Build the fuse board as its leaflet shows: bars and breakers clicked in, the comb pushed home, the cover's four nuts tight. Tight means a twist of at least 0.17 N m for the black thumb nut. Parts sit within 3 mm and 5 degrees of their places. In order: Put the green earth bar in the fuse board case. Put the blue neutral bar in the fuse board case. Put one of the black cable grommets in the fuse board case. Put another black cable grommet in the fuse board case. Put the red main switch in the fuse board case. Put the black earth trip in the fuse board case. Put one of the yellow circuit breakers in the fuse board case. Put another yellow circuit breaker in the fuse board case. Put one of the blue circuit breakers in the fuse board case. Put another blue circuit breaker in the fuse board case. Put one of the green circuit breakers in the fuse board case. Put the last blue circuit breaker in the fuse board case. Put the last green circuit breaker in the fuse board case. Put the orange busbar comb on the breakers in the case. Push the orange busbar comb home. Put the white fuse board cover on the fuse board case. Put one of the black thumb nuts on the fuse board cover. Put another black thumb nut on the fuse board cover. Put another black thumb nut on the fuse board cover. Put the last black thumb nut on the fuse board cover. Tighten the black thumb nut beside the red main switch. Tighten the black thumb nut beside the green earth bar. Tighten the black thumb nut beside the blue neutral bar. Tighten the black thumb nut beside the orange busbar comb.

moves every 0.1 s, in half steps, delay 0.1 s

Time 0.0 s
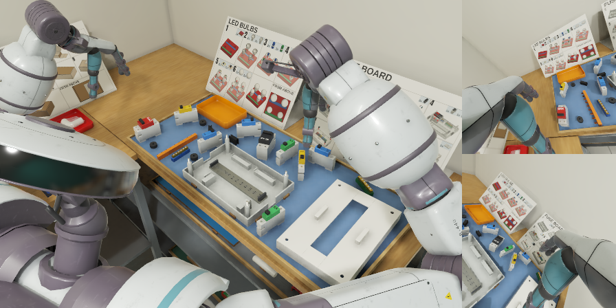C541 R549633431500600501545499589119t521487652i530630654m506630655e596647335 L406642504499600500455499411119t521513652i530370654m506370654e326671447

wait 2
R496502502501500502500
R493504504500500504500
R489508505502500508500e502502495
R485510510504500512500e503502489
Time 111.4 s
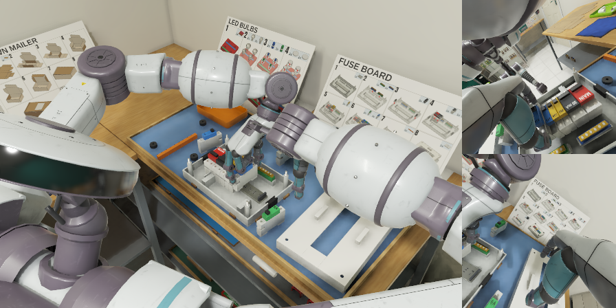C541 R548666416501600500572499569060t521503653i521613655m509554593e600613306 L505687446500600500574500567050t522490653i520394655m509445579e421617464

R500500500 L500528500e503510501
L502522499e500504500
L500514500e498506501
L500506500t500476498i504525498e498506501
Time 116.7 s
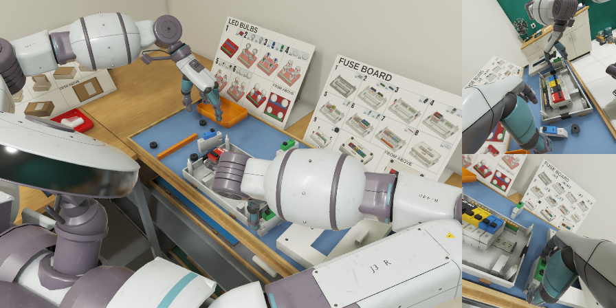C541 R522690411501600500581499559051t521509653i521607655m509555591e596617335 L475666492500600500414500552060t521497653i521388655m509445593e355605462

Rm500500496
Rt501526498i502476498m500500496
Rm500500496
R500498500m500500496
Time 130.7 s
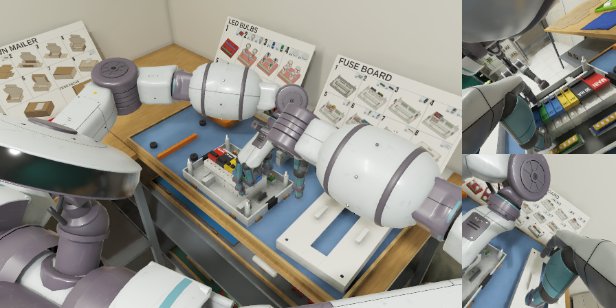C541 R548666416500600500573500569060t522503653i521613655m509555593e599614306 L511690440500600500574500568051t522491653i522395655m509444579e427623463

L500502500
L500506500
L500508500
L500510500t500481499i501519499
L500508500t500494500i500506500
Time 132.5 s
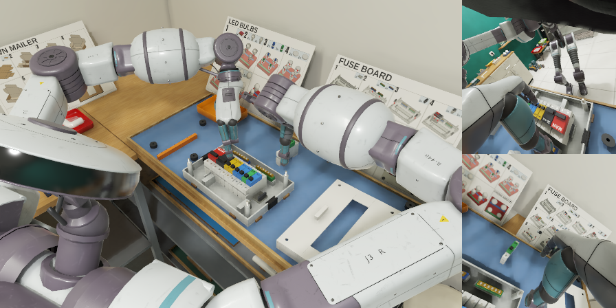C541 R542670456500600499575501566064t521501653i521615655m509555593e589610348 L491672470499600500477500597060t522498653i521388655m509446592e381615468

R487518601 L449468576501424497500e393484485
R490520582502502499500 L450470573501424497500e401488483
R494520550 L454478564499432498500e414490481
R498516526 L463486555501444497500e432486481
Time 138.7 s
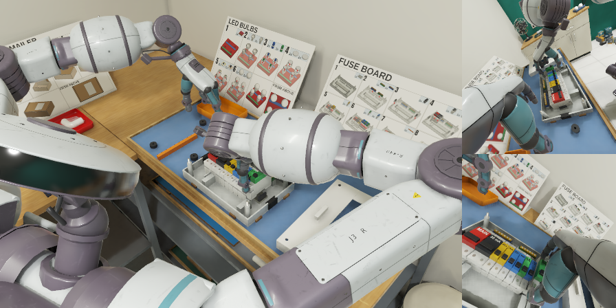C541 R515684437503600500573498568050t522509653i521605655m509555579e588612354 L475666492500600500414500551060t522498653i521388655m509446592e354611463

R498530501e502508504
R500522500
R500512500
R500506500
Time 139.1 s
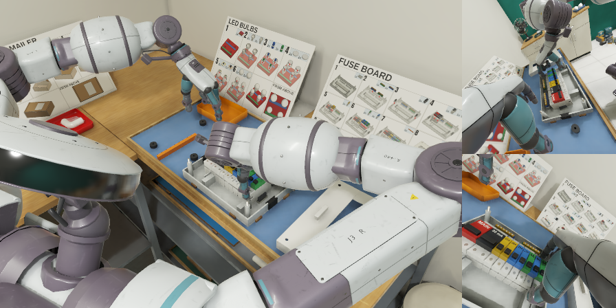C541 R515688437503600500573498568050t521509653i521605654m509555579e587614354 L475665492500600500414500551060t522498653i521388655m509446592e354612463

R500500500
R500498500
R500496500
hold
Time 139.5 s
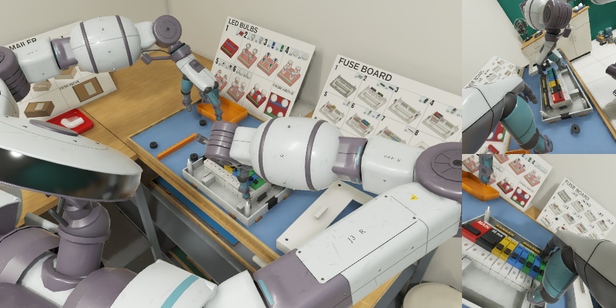C541 R515688437502600500573498568050t521509653i521605655m509555579e587614354 L475666493500600500414500551060t522498653i521388655m509446592e354612463

R500496500
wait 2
Li500499500m500500501
Lt500503500i503494500m499498514
R500496500 Lt500509500i507492501m498482542
Lt500514499i508487499m499455555
Lt500512499i508489499m501430542
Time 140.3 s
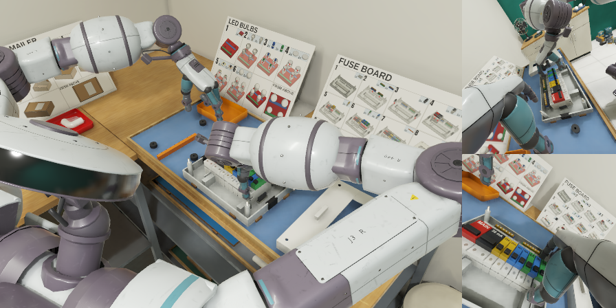C541 R515688437502600500573498568050t521509653i521605655m509555579e588614354 L475666492500600500414500551069t522502653i525381655m507443613e354612463

Li506494499m502451517
Li503497499m502472501
Li501500500m501488499
hold
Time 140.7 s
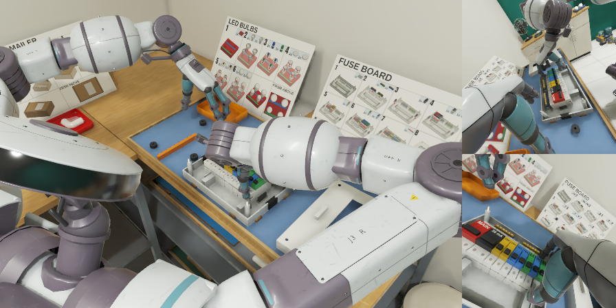C541 R515688437502600500573498568051t521509653i521605655m509555579e587614354 L475666492500600500414500551118t522513652i533374655m509375654e354612463

hold
Lt500498501i500499500m500501500
R500502500 L494506501500502500500t500491501i500503500m500505500
R500508500 L488512504500504500500t500488501i500507500m500508500
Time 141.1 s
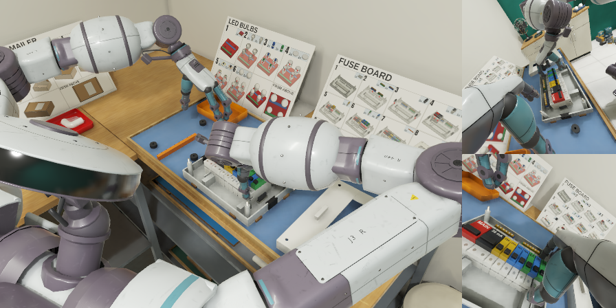C541 R515688437502600500573498568051t521509653i521605655m509555579e588614354 L475666492500600500414500552119t522512652i533372654m509371654e354612463

R500508500 L479522506500506500500t500487500i500509500m500510500
R500510500t500519499i502481499m500501499 L471530508500510500500t499489500i500509500m500510500e486512498
R500508500t500506500i501494500m500500499 L465536511500512500500t499490500i500510500m500511500
R500502500t500499500i500501500m500499500 L465536511500512500500t500490500i500510500m500511500
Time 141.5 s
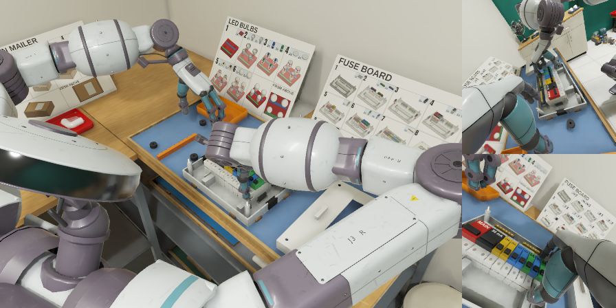C541 R515688437502600500573498568051t521509653i521605655m509556579e588614354 L471670493500600500417500556094t522497653i533383655m509382654e352614463

R502490499m500499501 L463540510500512500500t500489500i500510500m500511500
R504472498500496500500t500499500 L463538510501512502500t500489500i500510500m500510500
R516446492500486500500i500501500 L463538510501512502500t500489500i500511500m500510500e486512498
R535428484500472500500t500498500i500503500 L464534509500512500500t500491500i500511500m500510500
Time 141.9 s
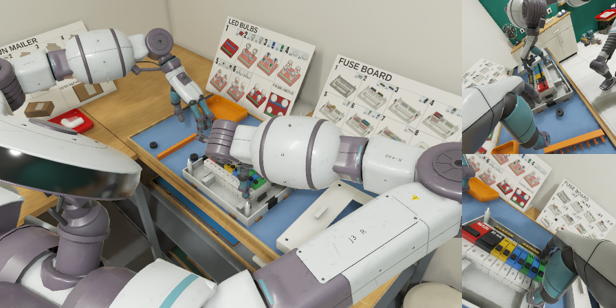C541 R515684437502600500571498570053t521507653i521607655m509555580e589611350 L462679496500600500423500564064t521482653i533398655m509397654e347620462

R558426473499456503500t500496500i500506500m500500506e546488366 L465534507500512500500t500492500i500511500m500511500
R574434464500444504500m500499508e548508336 L466536508501512502500t500492500i500510500m500511500
R578446464500442504500m500499509e541522335 L469536509501512502500t500492500i500505500m500511500
R571460468500446504500m500500507e525528361 L474536507500510500500t500498500i500505500m500504500
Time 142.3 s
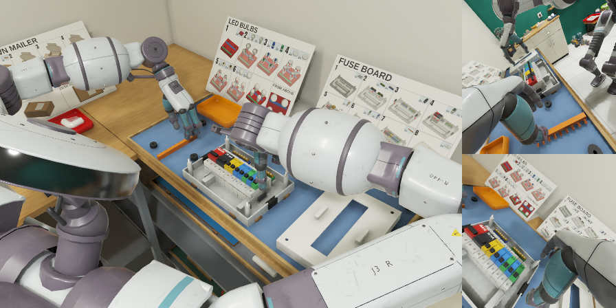C541 R526671432502600500549499587059t521504653i521612655m509554585e596610328 L455686498500600500428500570042t521473653i533411655m509410654e345622462

R548478480500462504500 L480534506t500498500i500504500m500503500
R527496491499480503500 L489526505501502502500i500501500
R512504496498492501500m500500501 L496514505t501491498i500504499m500505499
L500506500t500499500i500501500m500501500
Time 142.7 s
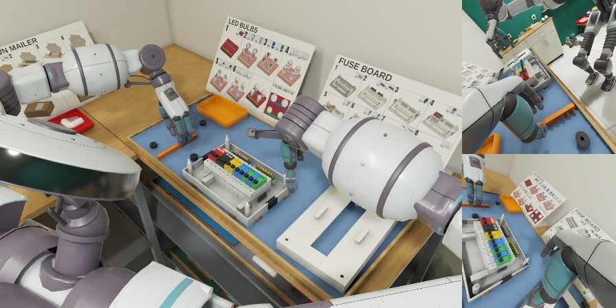C541 R537665427500600500522500598060t521503653i521613655m509554592e600615308 L451692499500600501432500573033t521469653i533416655m509416654e344625462

L502500499500500500500t500496500i500503500m500502500
Lt500502501i500500501m500499501
hold
L500506500t500502500i500499500
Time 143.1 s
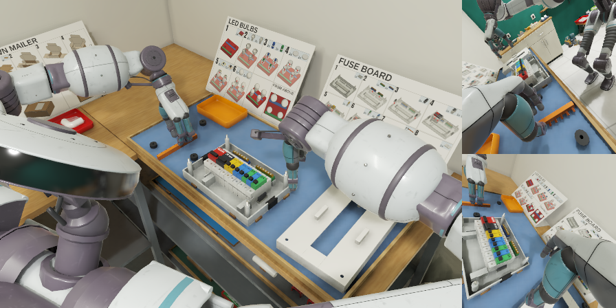C541 R537665427500600500521500598060t521503653i521613655m509554592e600615307 L451693499500600501432499573027t521465653i533418655m509418655e344626462

L500512500m500499500
L500520500
L500524500t500499500i500502500m500502500
L500522500499500498500t500496500i500506500m500505500
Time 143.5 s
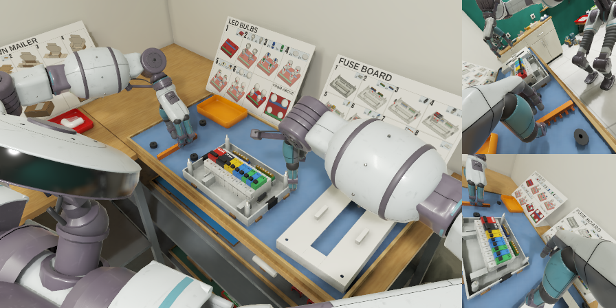C541 R537665427500600500521500598060t521503653i521613655m509554592e600615307 L451696499500600501432499573029t521467653i533417655m509417655e344628462

L500518500m500506500
Lt500496500i500506500m500506500
Lt500496500i500506500m500506500
L500500500i500506500m500506500
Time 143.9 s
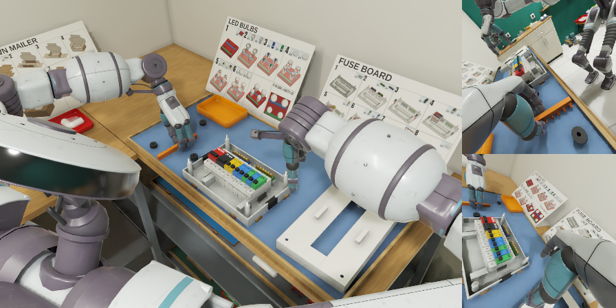C541 R537665427500600500521500598060t521503653i521613655m509554592e600615307 L451700499500600500432500573019t522463653i533423655m509423655e344629462

Lt500496500i500506499m500506499
Lt500496500i500506499m500506499
L500500500t499500500i500501500m500501500
Lt500496498i500502499m500501499
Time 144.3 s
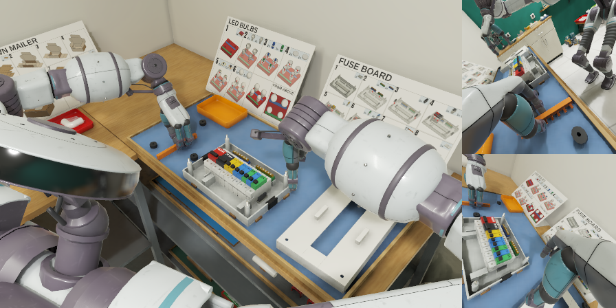C541 R537665427500600500521500598060t521503653i521613655m509554592e600615307 L451699499501600500432500573010t522460654i534430655m509430655e344629462

Lt501492497i499503498m500503498
L500500500t501489497i499505498m500504498
L500490500e503490501
L500478500t501491498m499505498e503486501
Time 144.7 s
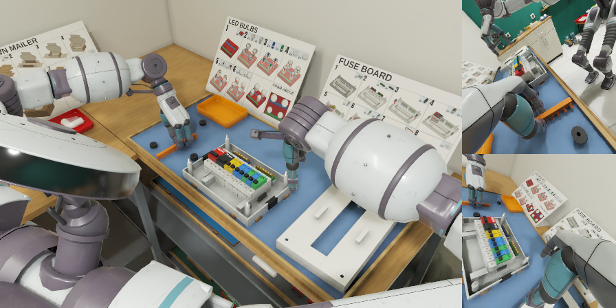C541 R537665427500600500521500598060t521503653i521613655m509554592e600615307 L451699499500600500432500573008t522458652i533430654m509430654e344628462

L500458500e499480498
L499442498e499478498
L500428500e498472496
L501428497e501472497
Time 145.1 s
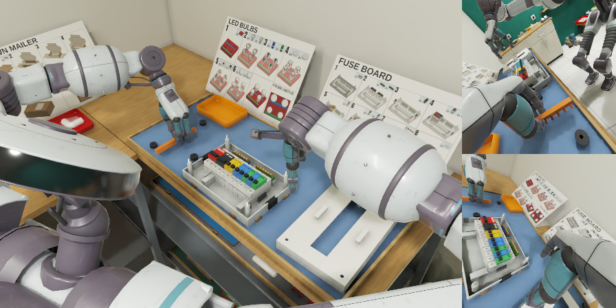C541 R537665427500600500521500598060t521503653i521613655m509554592e600616307 L451690499501600500432500573008t522458653i533430654m509430654e343624461

L505432488500508500500e506474499
L514444475501518502500e518480504
L530464449499536503500e537484510
L544480423498552501500e553484516
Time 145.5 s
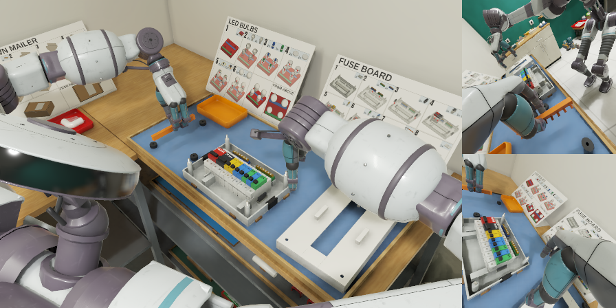C541 R537665427500600500521500598060t521503653i521613655m509554592e600615307 L453676495501600501439500579008t522459653i533430654m509430654e347619462

L553492406500564500500e565492521
L558498394500572500500e578494521
L560500388499576503500e591490520
R500500500 L561500390499576503500e598488520
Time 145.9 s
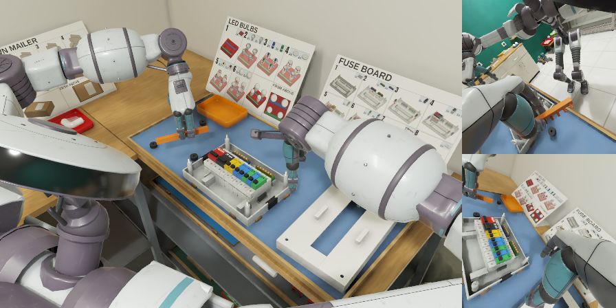C541 R537665427500600500521500598060t521503653i521613655m509554592e600615307 L463675477501600501476500597008t522459653i533430654m509430654e357618465

L561502390498574501500e604492514
L561502390498574501500e611494510
L559502391498574501500e617492505
L558504394499572503500e619496500
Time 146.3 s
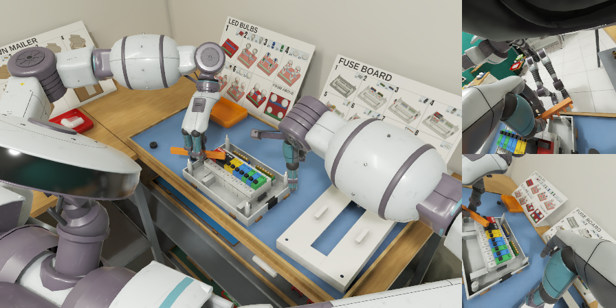C541 R537665427500600500521500598060t521503653i521613655m509554592e600615307 L475674454501600500531500595008t522459653i533430654m509430654e379615468

L548516410499560503500e604502496
L537530432498546501500e580508495
L521546462500526500500
L508558485500512500500
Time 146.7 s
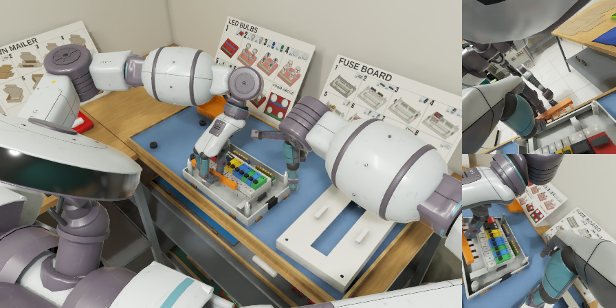C541 R538665427500600500521500598060t521503653i521613655m509554592e600615307 L487679434500600499571501570008t522458653i533430654m509430654e403617468

L501550497
L500534500e499518503
L500516500e498504501
Le500498500
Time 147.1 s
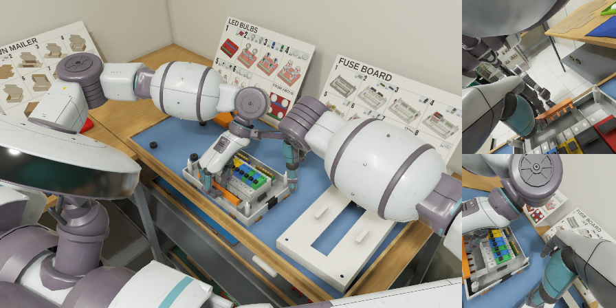C541 R537666427500600500521500598060t521503653i521613655m509554592e600615307 L487688433500600499573501568008t522458653i533430654m509430654e404621468

hold
L500500500
hold
L500504500501500497500
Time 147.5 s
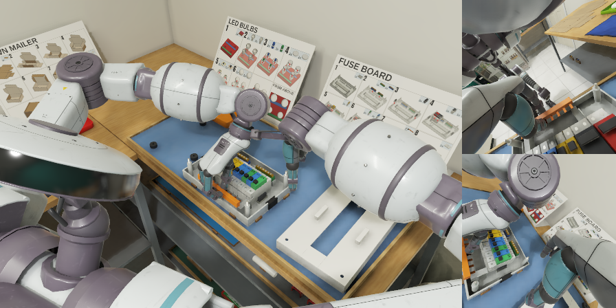C541 R537665427500600500521500598060t521503653i521613655m509554592e600616307 L487688433500600499573501568008t522458653i533430654m509430654e404621468

L501506502502500495500
L502510504504500494500
L502512504504500495500
L501512502
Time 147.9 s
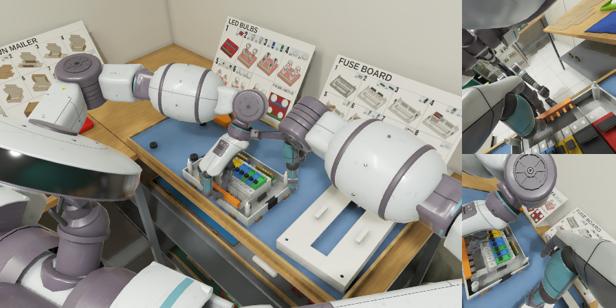C541 R537665427500600500521500598060t521503653i521613655m509554592e600616307 L487690433503600500573498568008t522458653i533430654m509430654e403622469

L500510500t500493498i499504499m500503499
L500504500499498498500t500497499i500501499m500501499
Lt500501500i500499500m500500499
Lm500499500
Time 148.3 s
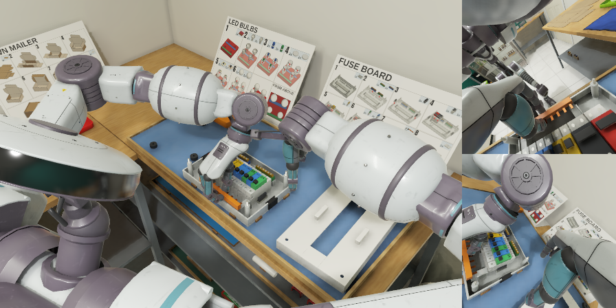C541 R537665427500600500521500598060t521503653i521613655m509554592e600616307 L488692434504600501573496569009t522459653i534430654m509430654e402623469

hold
L502488499
L499474498t500502500i500498500m500498500e503478496
L497462499500490500500t500507500i500492500m500493500
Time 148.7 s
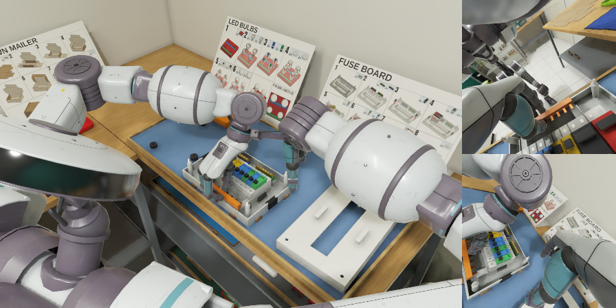C541 R537666427500600500521500598060t521503653i521613655m509554592e600616307 L488690433504600501572496569011t522460653i533429655m509428655e402621469

L496456497501478502500t500510500i500488500m500489500
L494466496499460503500t500511500i500487500m500487500
L492480497498444501500t500511500i500489500m500488500e452490502
L490494498497432499500t500511500i500489500m500489500e432496503
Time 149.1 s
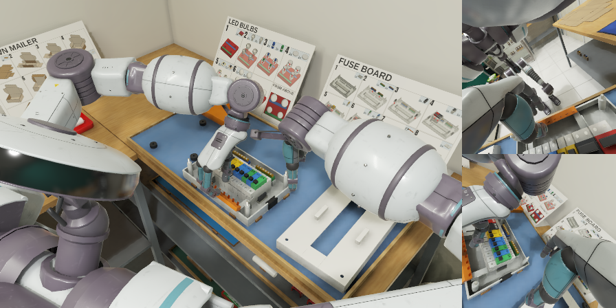C541 R537665427500600500521500598060t521503653i521613655m509554592e600615307 L487682433503600502556496583036t521471653i533415654m509415654e395618469

L487498497497428499500t500509500i500491500m500491500e427496502
L487502496496426500500t500505500i500494500m500494500e421502500
L489498497496426500500t500501500e418502497
L489498497497426499500e411498494
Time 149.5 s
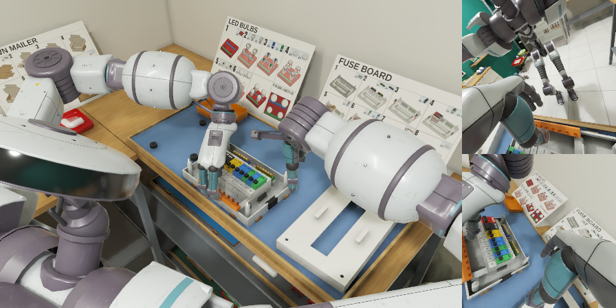C541 R537665427500600500521500598060t521503653i521613655m509554592e600615307 L485682432501600503506497600056t521481653i534404654m509404654e380617469

L489502497496426497500e412496491
L489508497496434497500e419494487
L490516498496444497500e433494487
L493532499496462497500
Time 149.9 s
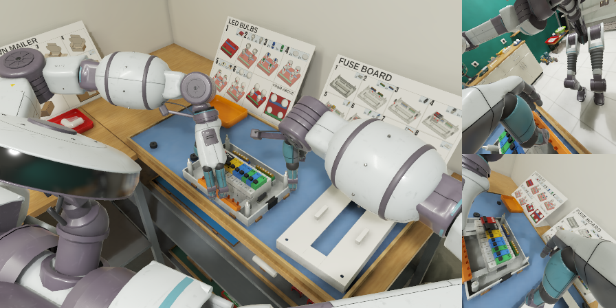C541 R537665427500600500521500598060t521503653i521613655m509554592e600615307 L483682431500600502462498592056t521481653i533404654m509404654e367615467

L497542499498478496500
L499542498499490498500
L500528500
L500516500
